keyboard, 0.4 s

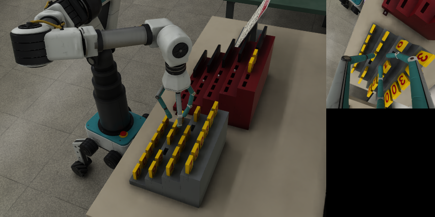R 5 827 805, 0 100 0, 92 0 -40, 40, tips 0 -27 200, 23 13 200, -23 13 200. Base. Camera 1772, -4 70 72, 100 5 0

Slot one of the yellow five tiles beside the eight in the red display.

> a11 f45 s8 x1
